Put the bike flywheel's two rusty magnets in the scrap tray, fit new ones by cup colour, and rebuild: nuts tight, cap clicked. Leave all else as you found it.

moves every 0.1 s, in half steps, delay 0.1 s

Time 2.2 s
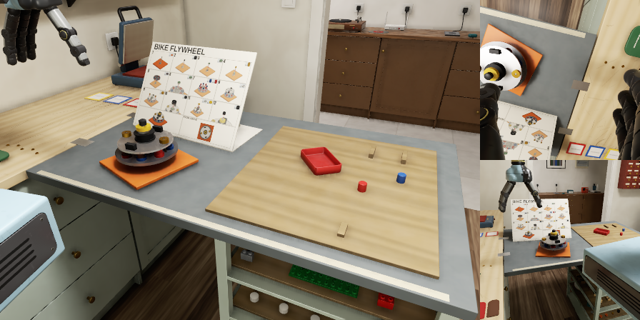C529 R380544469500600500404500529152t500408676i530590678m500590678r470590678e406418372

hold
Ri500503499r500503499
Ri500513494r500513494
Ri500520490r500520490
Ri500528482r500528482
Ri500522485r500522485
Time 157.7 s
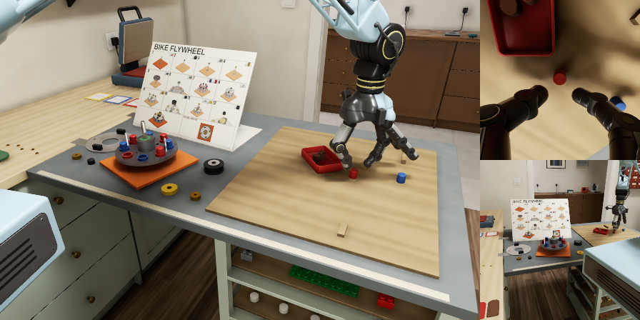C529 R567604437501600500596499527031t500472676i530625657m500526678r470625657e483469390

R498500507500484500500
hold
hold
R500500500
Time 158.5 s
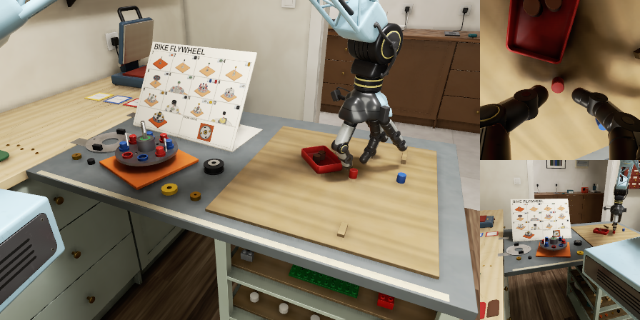C529 R567605440501600501589499546031t500472676i530625657m500526678r470625657e484470389

R498510501
R500508500
R500510500
R500510500
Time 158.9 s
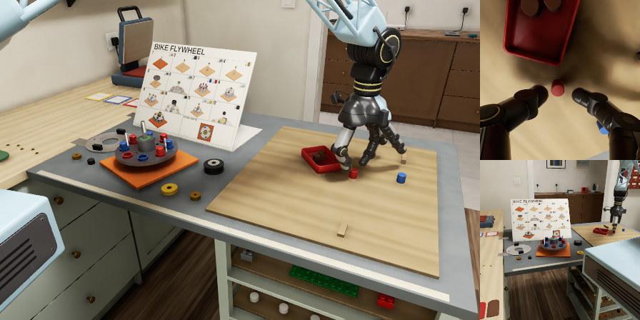C529 R567607440501600501589499546031t500472676i530625657m500526678r470625657e485472390

R500510500
R500510500
R499510498
R500510500
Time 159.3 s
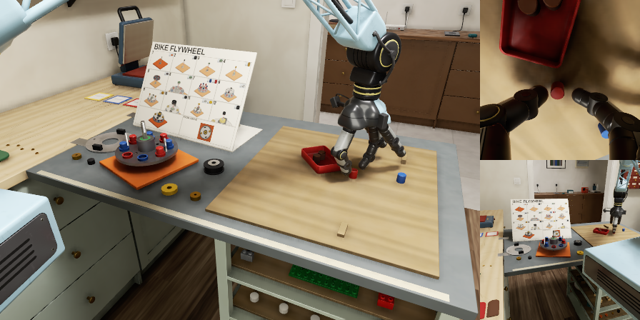C529 R567609440501600501589499546031t500472676i530625657m500526678r470625657e485473390

R500508500
R500508500
R499508498
R500510500
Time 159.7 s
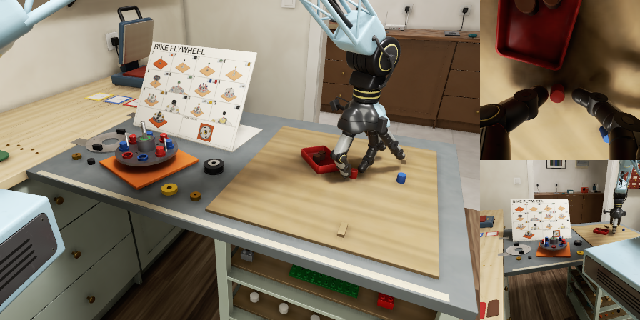C529 R567611440501600501589499546031t500472676i530625657m500526678r470625657e486474391

R500510500
R500510500
R500500500
hold
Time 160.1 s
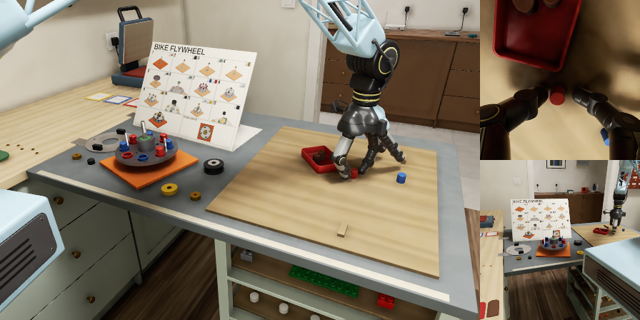C529 R567612440501600501589499546031t500472675i530625657m500526678r470625657e486475391

hold
hold
hold
hold
R497496500t500502501m500497500
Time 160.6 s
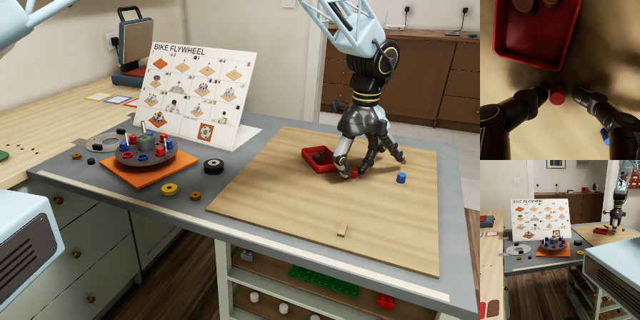C529 R567612440501600501589499546031t500472675i530625657m500526678r470625657e486475391

R497494500t500505501m500494500
R500494500500498500500t500509500m500490500
Rt500505500m500495500
Rt500506500m500495500
